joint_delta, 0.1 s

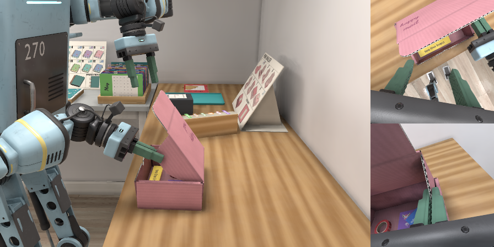R joints 26 38 -59 123 -26 -66 72, 443 -148 138, 92 8 -38, 8 -100 -2, 2. L joints 102 22 -90 119 80 -84 65, 364 16 287, 24 -12 -96, -54 -84 -3, 61. Torso joints 519. Base. Camera 652 -952 494, -17 94 -31, 98 18 1

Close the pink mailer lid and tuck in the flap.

R500498500499497497499498 L500472525406573507288500 B500500500
